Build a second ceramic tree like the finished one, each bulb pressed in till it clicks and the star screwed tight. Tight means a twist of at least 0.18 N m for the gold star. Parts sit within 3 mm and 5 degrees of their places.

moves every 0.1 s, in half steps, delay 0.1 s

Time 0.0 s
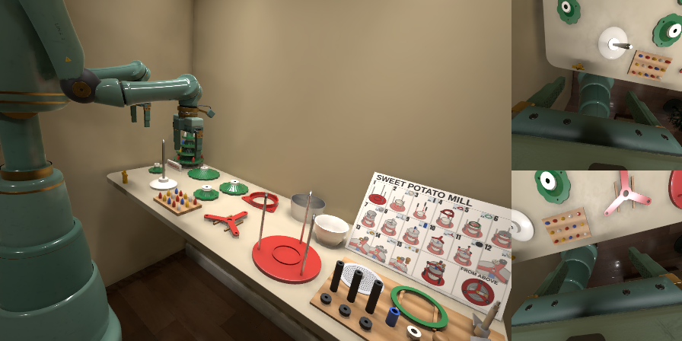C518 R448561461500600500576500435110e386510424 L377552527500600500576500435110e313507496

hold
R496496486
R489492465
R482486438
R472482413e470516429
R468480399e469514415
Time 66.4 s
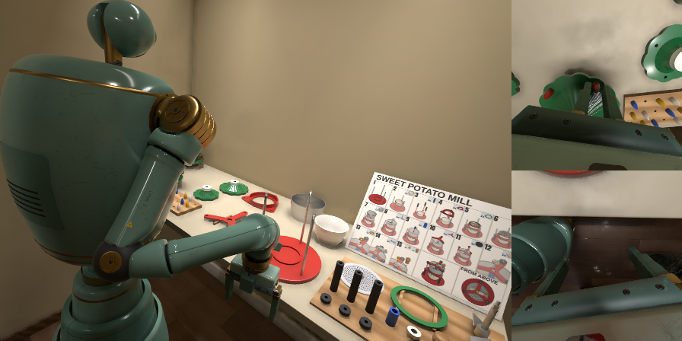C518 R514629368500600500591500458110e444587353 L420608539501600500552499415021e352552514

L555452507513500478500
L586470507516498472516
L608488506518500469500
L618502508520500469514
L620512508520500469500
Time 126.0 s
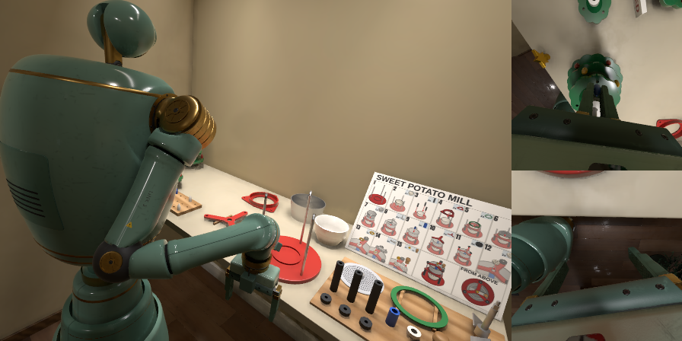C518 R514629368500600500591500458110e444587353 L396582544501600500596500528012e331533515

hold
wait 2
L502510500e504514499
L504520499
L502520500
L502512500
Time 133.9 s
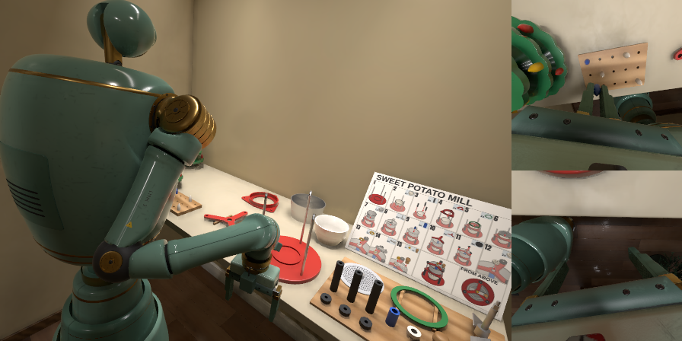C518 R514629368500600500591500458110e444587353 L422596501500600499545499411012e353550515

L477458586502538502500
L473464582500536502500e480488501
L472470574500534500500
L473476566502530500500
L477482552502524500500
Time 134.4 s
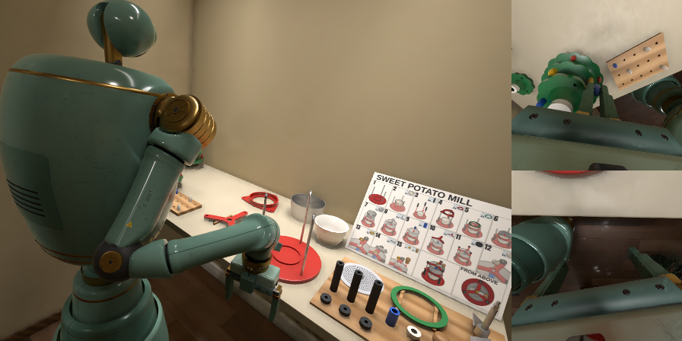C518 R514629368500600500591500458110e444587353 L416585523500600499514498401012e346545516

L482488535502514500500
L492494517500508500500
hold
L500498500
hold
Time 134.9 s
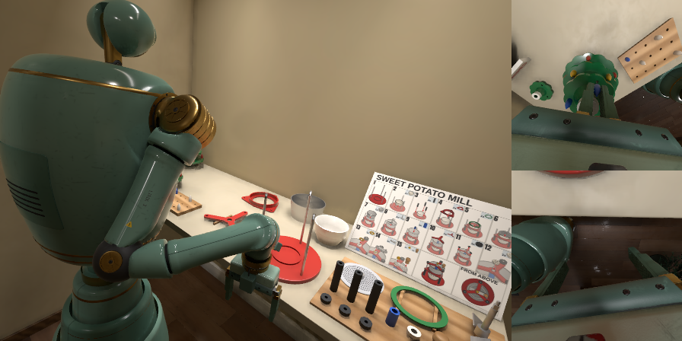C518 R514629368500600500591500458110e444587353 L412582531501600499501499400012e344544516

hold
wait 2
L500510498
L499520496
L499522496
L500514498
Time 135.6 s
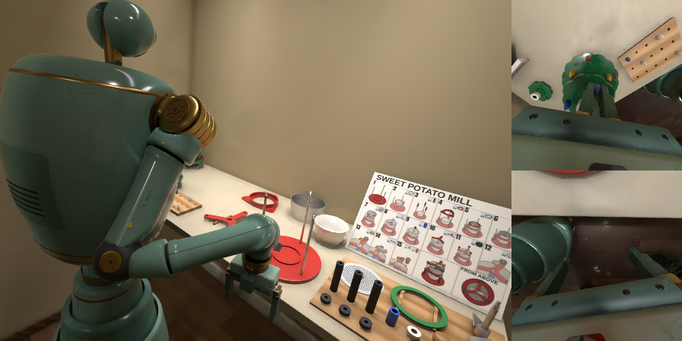C518 R514629368500600500591500458110e444587353 L412584531500600499501499400012e344545516

L500512500
L500510500
L500508498
hold
hold
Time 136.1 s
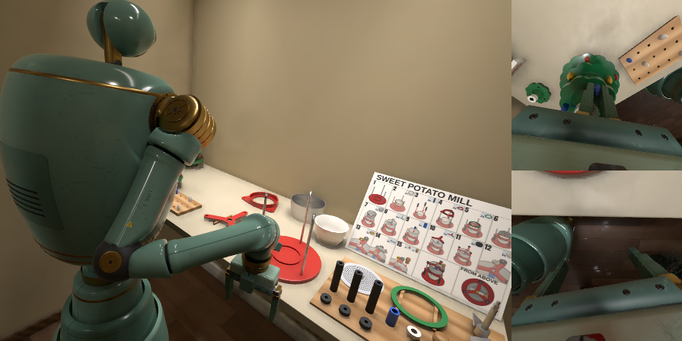C518 R514629368500600500591500458110e444587353 L412587531501600499501499400012e344547515

hold
L500512500
L500520500
L500518500
hold
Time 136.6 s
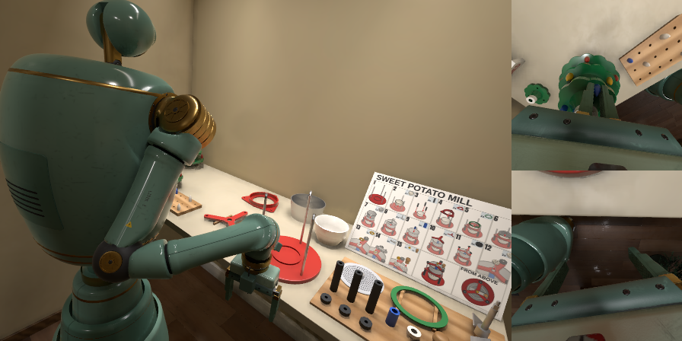C518 R514629368500600500591500458110e444587353 L412589531501600499500499400012e344549515

hold
L500504500
L500500500500498500514
L500500498500498500509
L500500498500500500500
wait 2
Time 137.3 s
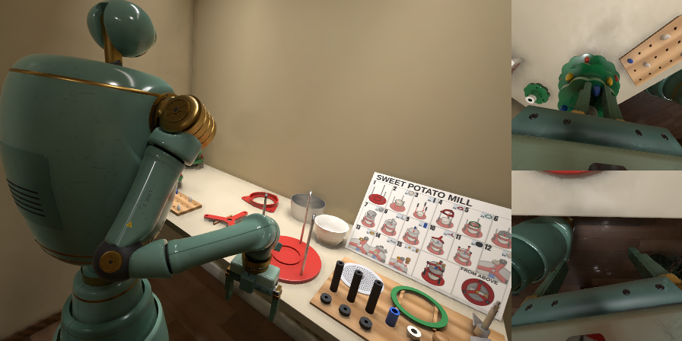C518 R514629368500600500591500458110e444587353 L412589531500600499501499400021e344548515

hold
L500480500e503494504
L502460500
L506456497500502500500
L513470494500506500500
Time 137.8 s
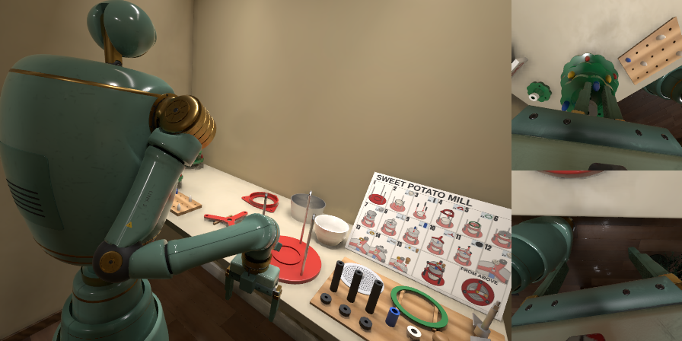C518 R514629368500600500591500458110e444587353 L413584531501600499501499400021e344547516

L526498486500512500500
L539526477500518500503
L542556464500524500500
L534576455500526500500e529566478
L523584446500526500500e518576469
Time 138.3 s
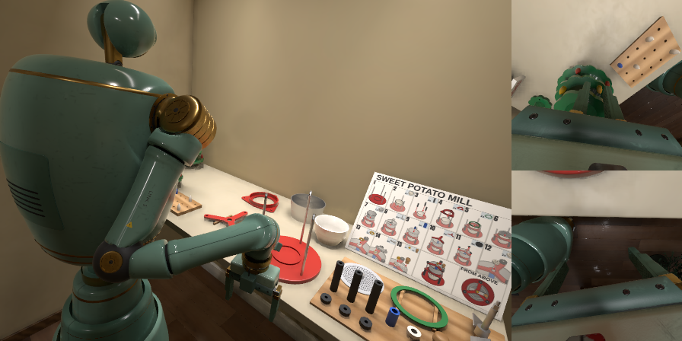C518 R514629368500600500591500458110e444587353 L421590525500600499485499401024e351549516

L512584442502526500500
L508576442502524500500
L505566445500520500500
L505548459500512498500
L502534471500508498500
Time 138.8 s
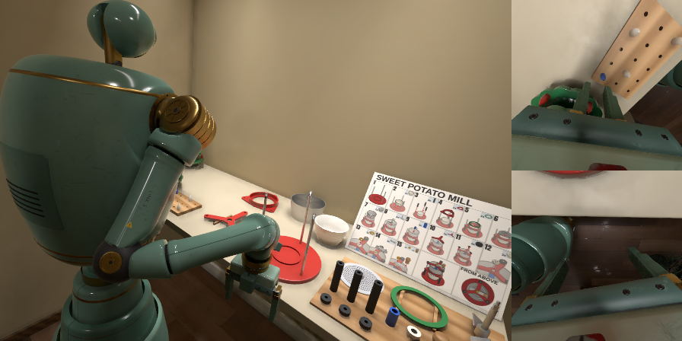C518 R514629368500600500591500458110e444587353 L424610510499600499465499406024e353566508

L500516486
L501504494
hold
hold
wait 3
L498524500
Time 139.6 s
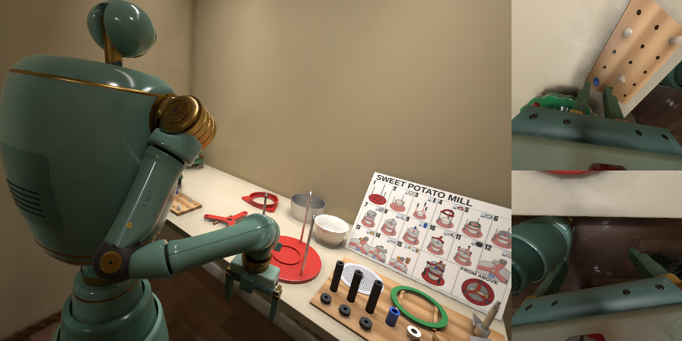C518 R514629368500600500591500458110e444587353 L424613508500600499463499407024e353569505

L498544500e501530474
L500544500
L500528500
L500514500
hold
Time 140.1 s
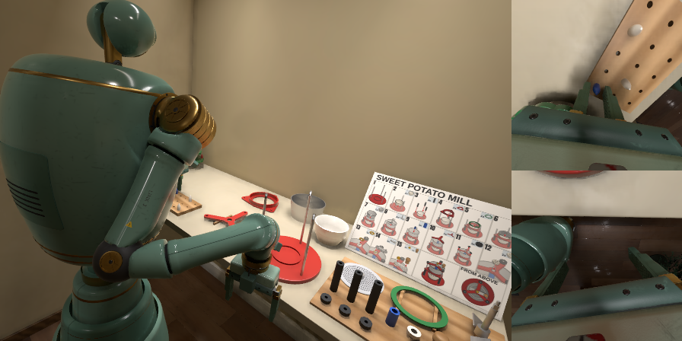C518 R514629368500600500591500458110e444587353 L424621508500600499463499407024e353574501

hold
L498500498500500500476
hold
L500500500
hold
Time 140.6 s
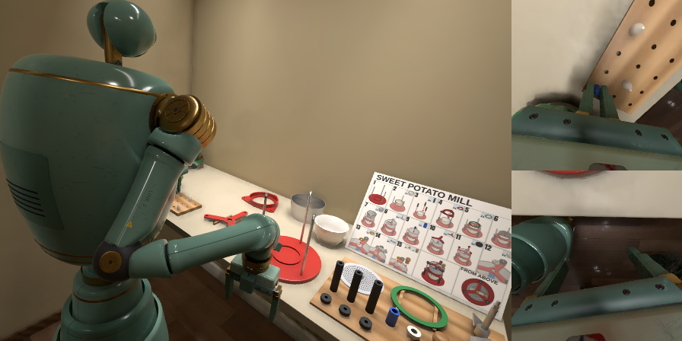C518 R514629368500600500591500458110e444587353 L424622508500600499463499407012e353574501

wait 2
L500482500500502500500
L500464500500504500500
L498460500500514500500
L494466501500524500500
L490468501500532500500
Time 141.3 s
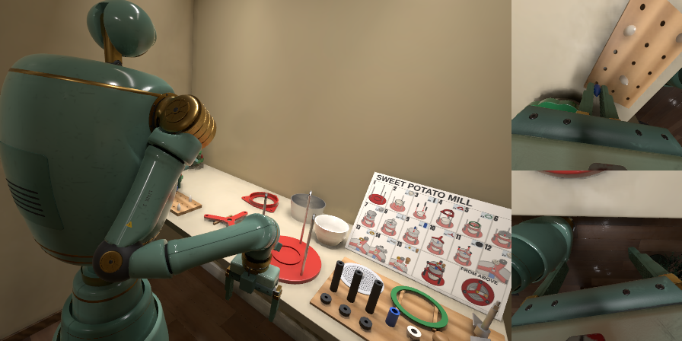C518 R514629368500600500591500458110e444587353 L424616508500600499459500409012e353571503

L484470500500536502500
L480472499500536502500
L476474499500536500500e480492503
L471474498500536500500e476494501
L467476496500538500500
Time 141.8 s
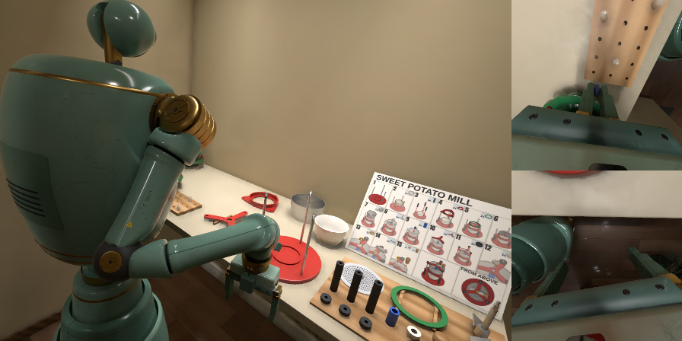C518 R514629368500600500591500458110e444587353 L420608508500600500432500426012e349567506

L465474497500538500500
L463472497500536500500
L462472499500536502500
L462472499500536502500
L462470501498536500500
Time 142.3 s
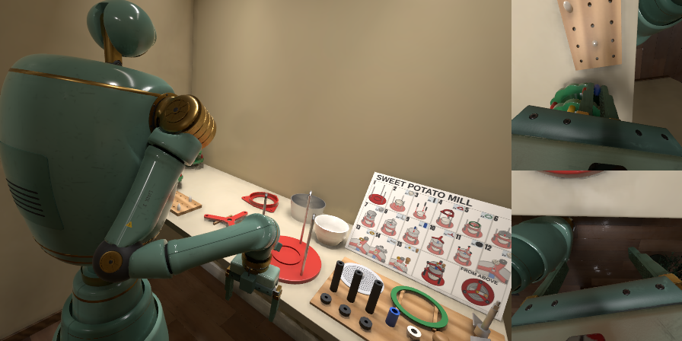C518 R514629368500600500591500458110e444587353 L410601507500600500411500453012e341563507

L462470503498538500500
L462470505500538502500e469486498
L465470509500536502500
L469472512500536500500
L472472516500536500500
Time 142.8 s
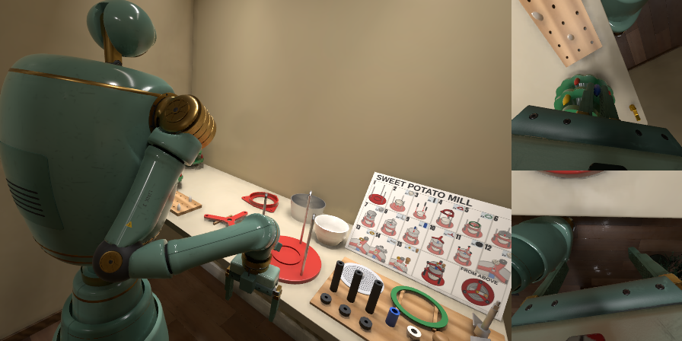C518 R514629368500600500591500458110e444587353 L401593508500600500401500486012e332559507

L474474520500536500500
L477476527500536500500e480474505
L482478533500538502500
L487478536500536500500
L493480537500534500500e497480506
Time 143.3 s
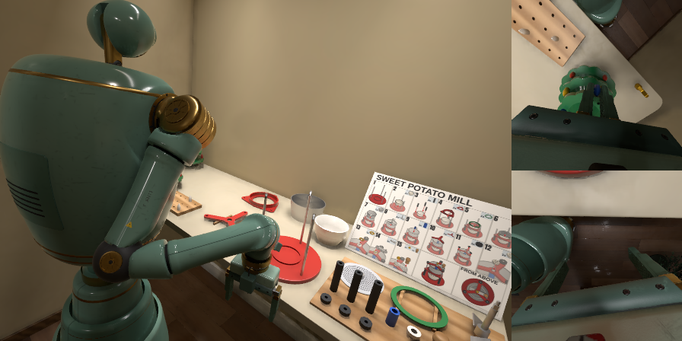C518 R514629368500600500591500458110e444587353 L394587514500600500402500520012e326553507

L495482539500530500500
L496484531500522500500
L497490521502516500500
L498494512e499492504
L501498504
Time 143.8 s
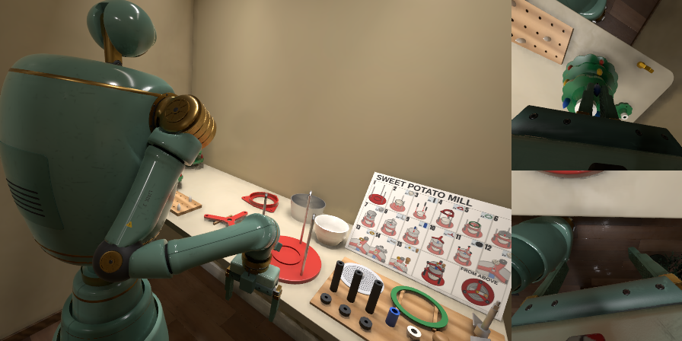C518 R514629368500600500591500458110e444587353 L393582523500600499410500543012e326550509

L500498500500500500500
hold
hold
hold
hold
L500512500
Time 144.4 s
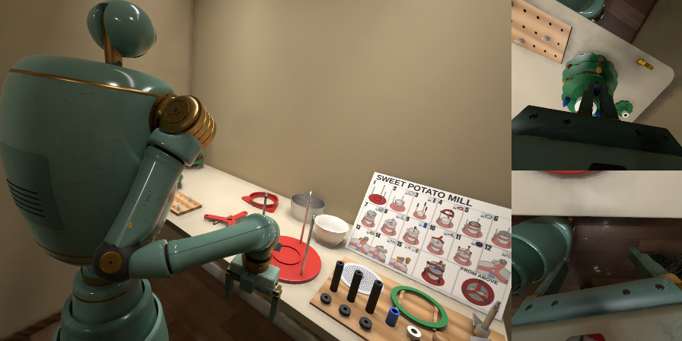C518 R514629368500600500591500458110e444587353 L393582524500600500410500544012e326549509

L500522502
L500520502
L500514500
L500510500
L500510500
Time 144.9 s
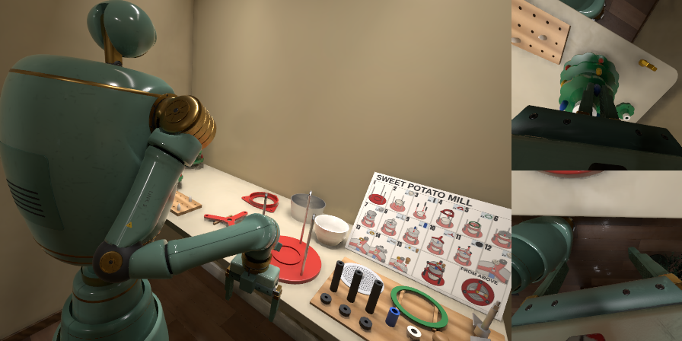C518 R514629368500600500591500458110e444587353 L393586524500600500410500544012e326552508

L500508500
hold
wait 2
L500500498
L502502498
L502510498
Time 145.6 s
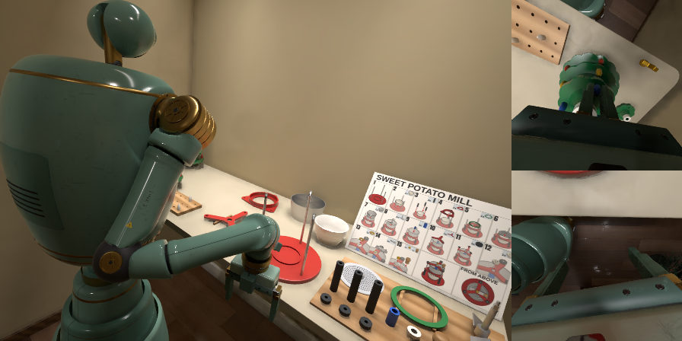C518 R514629368500600500591500458110e444587353 L393588524500600500410500544012e326553507

L500520498
L500518498
hold
hold
L500504498
L500500498498500500515
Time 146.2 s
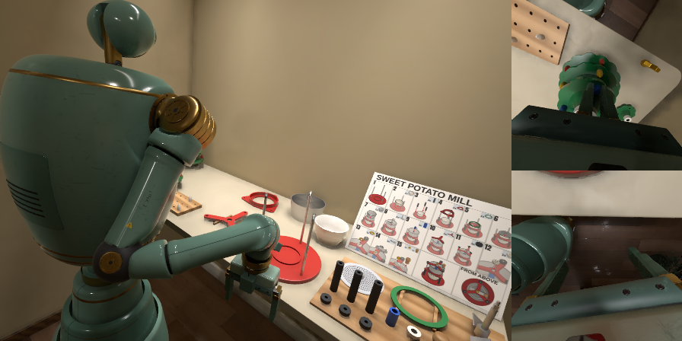C518 R514629368500600500591500458110e444587353 L393589524500600500410500544012e326555507

L500498498498500500509
hold
L500498500
hold
hold
hold
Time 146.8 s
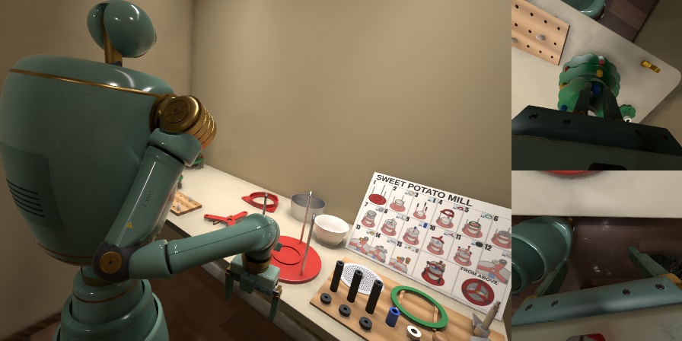C518 R514629368500600500591500458110e444587353 L393589524500600499410500544021e326554507

hold
L500480500
L498460500
L495452505500498500500
L488458516500496500500
L477474537500494500500
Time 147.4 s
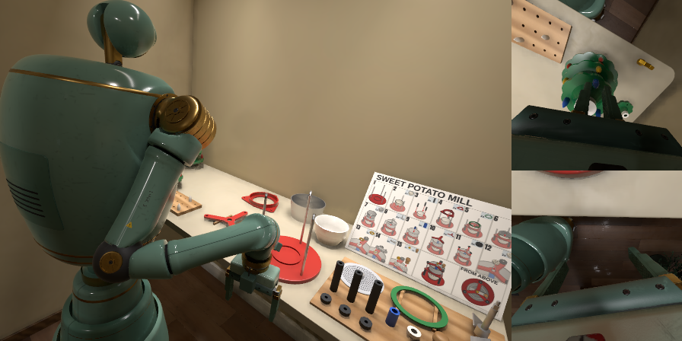C518 R514629368500600500591500458110e444587353 L392581524500600500410500543021e326549509

L468494559500492500512
L461516574500490500500e494518489
L461532582500490500508e505532489
L465542585500492500500e515538492
L469550589502492500509e527542494
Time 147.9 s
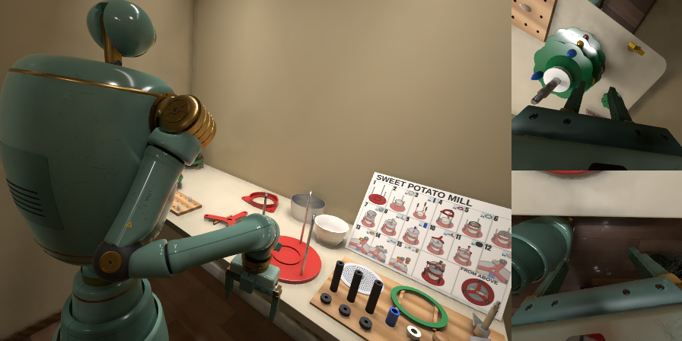C518 R514629368500600500591500458110e444587353 L384584542501600499407501536041e324550508

L473554586502492502500e538542497
L477556584502492502500
L481558583502492500500
L483558583502492500500
L484552577502494502500
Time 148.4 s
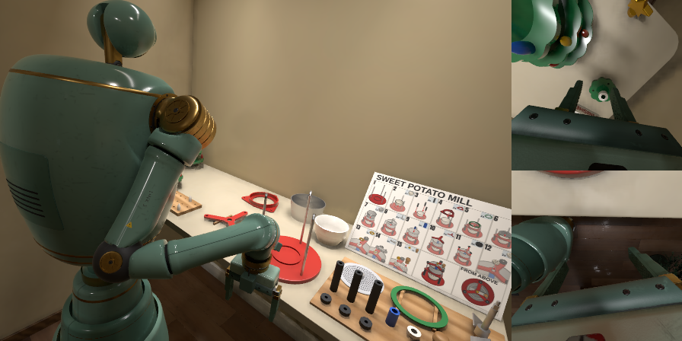C518 R514629368500600500591500458110e444587353 L377598565501600498404502529050e335559508

L485546569504494501500
L489534552
L491522536504498501500
L496508519
L499502508
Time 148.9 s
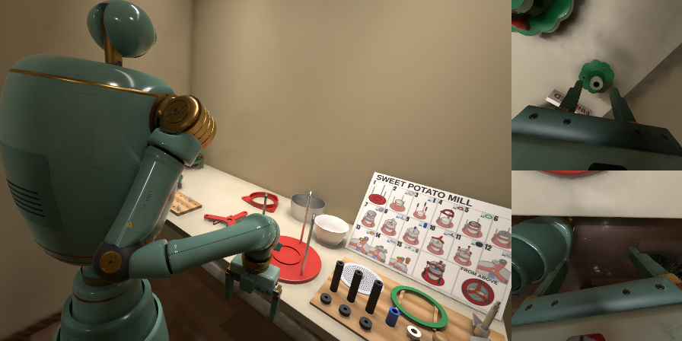C518 R514629368500600500591500458110e444587353 L374607579501600499403501525050e348557512

hold
hold
hold
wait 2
L500512500
L500526500
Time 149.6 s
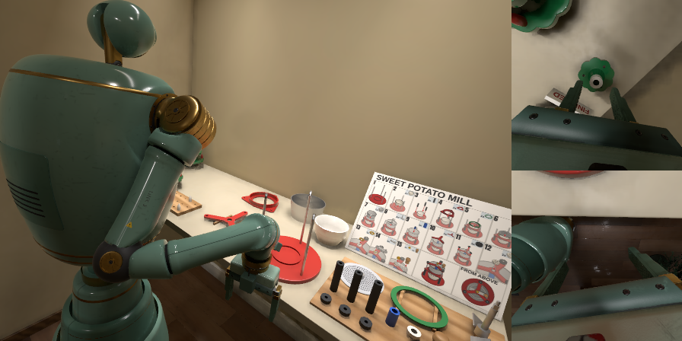C518 R514629368500600500591500458110e444587353 L374607579500600500403500525050e348557512

L502534500
L500536502
L500532502
L500522500
L500510500
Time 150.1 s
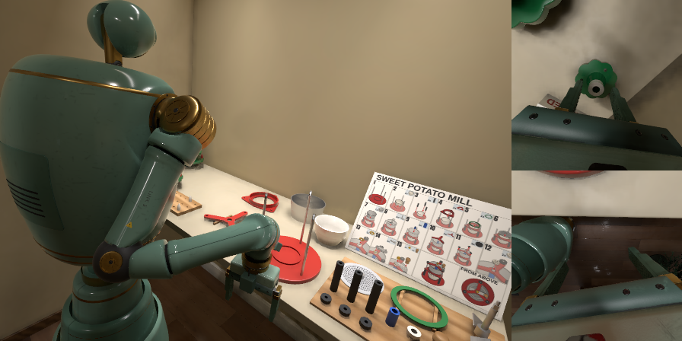C518 R514629368500600500591500458110e444587353 L374616580500600500403500525050e351559511

hold
L502500500
L502500500500500500460
L500500500500500500460
L500498500500500500461
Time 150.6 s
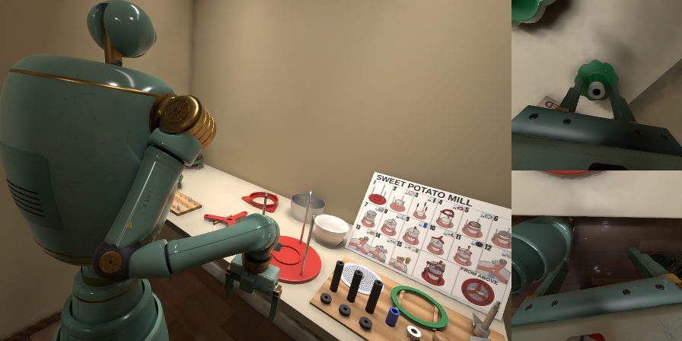C518 R514629368500600500591500458110e444587353 L374617580500600500403500525039e351559511

hold
hold
hold
L500478498
L499456496
L504430487
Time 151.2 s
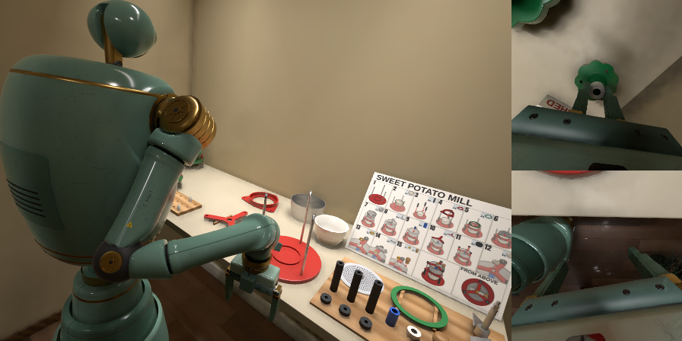C518 R514629368500600500591500458110e444587353 L374615580500600500403500525025e351559511

L509414475
L513406462
L516408453
L517410449e456466506
L519410447e447442511
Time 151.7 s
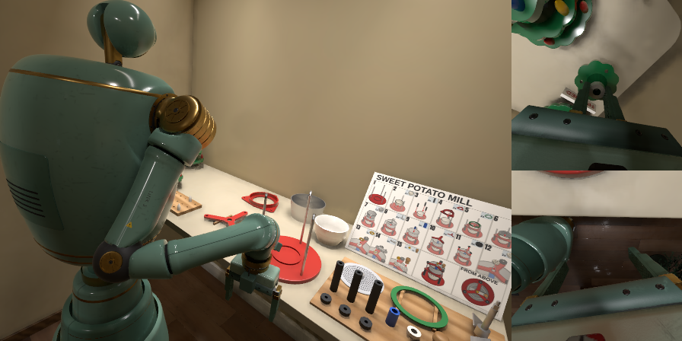C518 R514629368500600500591500458110e444587353 L378592571500600501403500526025e343558511

L519412443e445426513
L520414441e455426512
L524418438e463420511
L528420438e475422509
L532422435e485424508
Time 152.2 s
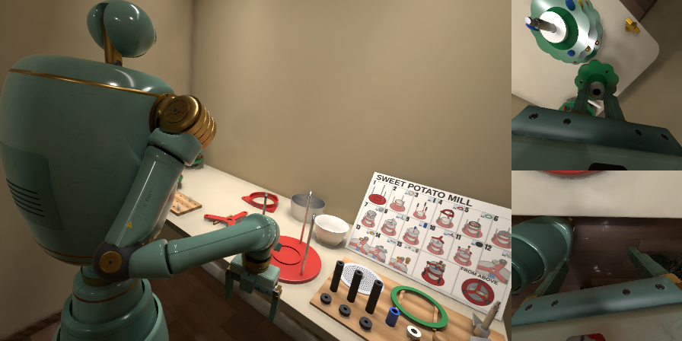C518 R514629368500600500591500458110e444587353 L384570556500600500403500526025e331540514

L537426432498502498500e497428508
L545436431e505432507
L552446433e515438508
L550466439
L544488450
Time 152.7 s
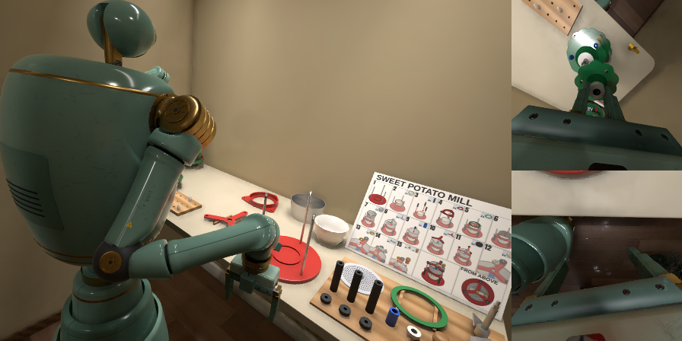C518 R514629368500600500591500458110e444587353 L395554539501600500404501526025e330522516

L528508468498500500500
L516520484
hold
L502504498
hold
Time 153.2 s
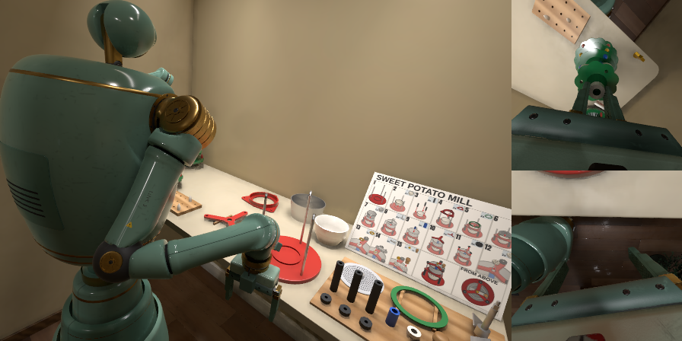C518 R514629368500600500591500458110e444587353 L400556533500600499404501526025e333521517

hold
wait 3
L502510500498500500500
L502522500496500501500
L502526500
L500524500
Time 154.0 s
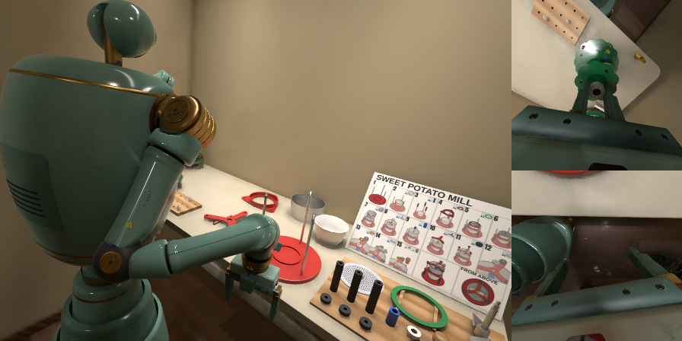C518 R514629368500600500591500458110e444587353 L401559533500600497404501526025e334523517

L500524498
L500520500
L500512500
hold
hold
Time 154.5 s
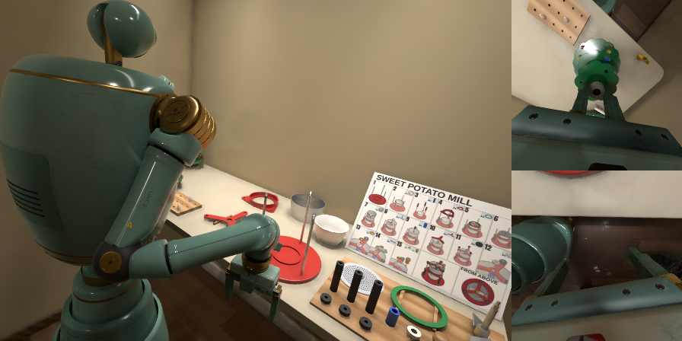C518 R514629368500600500591500458110e444587353 L401564533500600497404501526025e333527517

hold
L500514498
L500528498
L500534500
L500534498
L500528498
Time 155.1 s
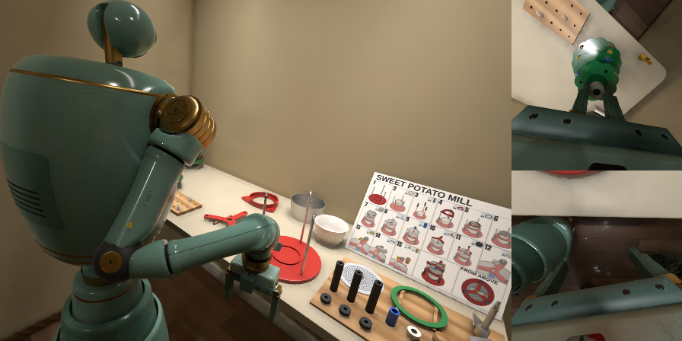C518 R514629368500600500591500458110e444587353 L401569533500600497404501526025e333530516

L500520498500500500521
L500510498
hold
hold
hold
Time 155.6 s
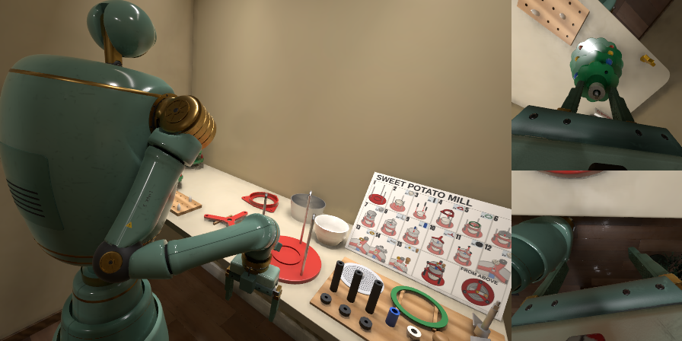C518 R514629368500600500591500458110e444587353 L401574533500600497404501526046e333533516

hold
L500480500
L500460498500502500500
L501454494500504500500
L502462484500508500500
L509486464500516500500
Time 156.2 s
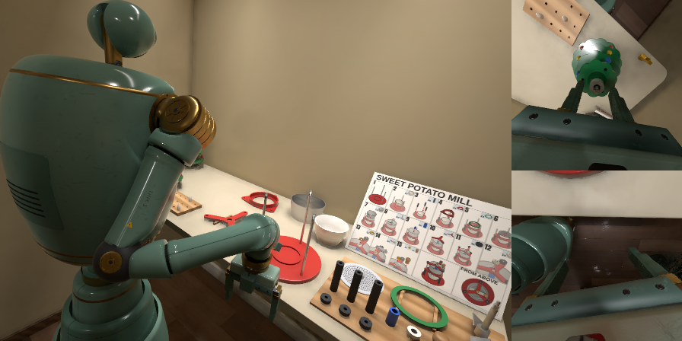C518 R514629368500600500591500458110e444587353 L401567532500600497404501528046e333529516

L517514447500522500492
L530544435500526500500
L537562432502528500487e526556501
L542574436502528500500
L543580442500526498495
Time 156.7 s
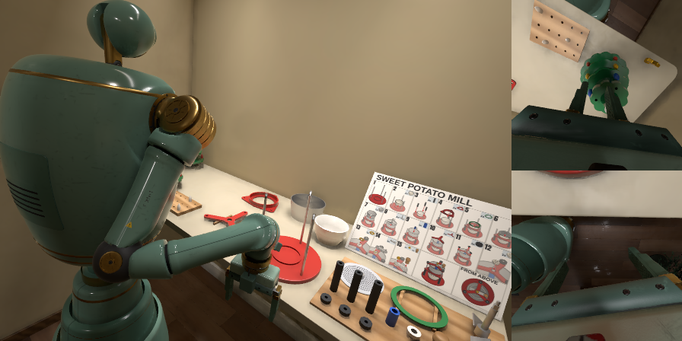C518 R514629368500600500591500458110e444587353 L406573519499600498411500546031e337534517

L543584446500526498500
L542584450500526498500
L540586450500526500500
L538586451502524498500
L534580453502522498500
